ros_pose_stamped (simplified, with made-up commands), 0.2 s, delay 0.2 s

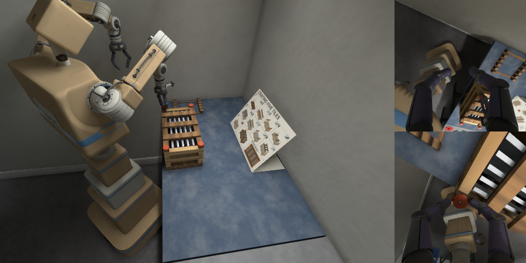R 397 -99 179, 0 0 -100, -30 -95 0, 36, tips 0 -26 146, 0 26 147. L 380 209 350, 0 0 -100, 94 -34 0, 34, tips 0 26 146, 0 -25 146. Base. Camera -229 -816 821, 60 43 -68, 60 -80 2
right_pose: {position: {x: 0.3967, y: -0.0992, z: 0.1790}, orientation: {x: 0.989, y: -0.151, z: -0.002, w: 0.001}}
right_gripper: {position: 0.0360}
right_thumb: {thumb_x: 0.0000, thumb_y: -0.0264, thumb_z: 0.1458}
right_index: {index_x: 0.0000, index_y: 0.0262, index_z: 0.1469}
left_pose: {position: {x: 0.3803, y: 0.2090, z: 0.3498}, orientation: {x: 0.819, y: 0.574, z: -0.001, w: 0.000}}
left_gripper: {position: 0.0342}
left_thumb: {thumb_x: 0.0000, thumb_y: 0.0255, thumb_z: 0.1459}
left_index: {index_x: 0.0000, index_y: -0.0252, index_z: 0.1463}
base: {forward: 0.0000, left: 0.0000, turn_left: 0.000}

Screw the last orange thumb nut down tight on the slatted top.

right_pose: {position: {x: 0.3972, y: -0.0989, z: 0.1796}, orientation: {x: 0.942, y: 0.336, z: -0.002, w: 0.002}}
right_gripper: {position: 0.0357}
right_index: {index_x: 0.0000, index_y: 0.0263, index_z: 0.1468}
left_pose: {position: {x: 0.3803, y: 0.2089, z: 0.3499}, orientation: {x: 0.819, y: 0.574, z: -0.001, w: 0.000}}
left_thumb: {thumb_x: 0.0000, thumb_y: 0.0251, thumb_z: 0.1454}
left_index: {index_x: 0.0000, index_y: -0.0246, index_z: 0.1462}
base: {forward: 0.0000, left: 0.0001, turn_left: 0.000}
